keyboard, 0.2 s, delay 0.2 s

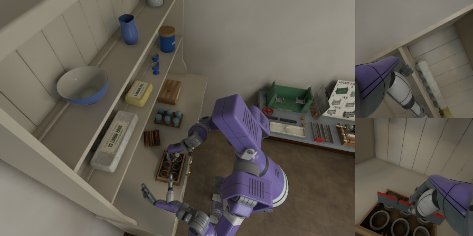R -36 1105 500, -14 95 -29, -96 -7 26, 0, tips 15 40 124, 24 54 125, 7 53 125, -10 42 56. L -84 803 267, -32 -11 94, 94 -12 31, 96, tips 15 12 123, 21 -106 124, 4 -106 125, -13 -107 122. Base. Camera 1197, 0 80 60, 100 0 0

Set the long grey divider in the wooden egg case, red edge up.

R> f4 i1 q1 j1
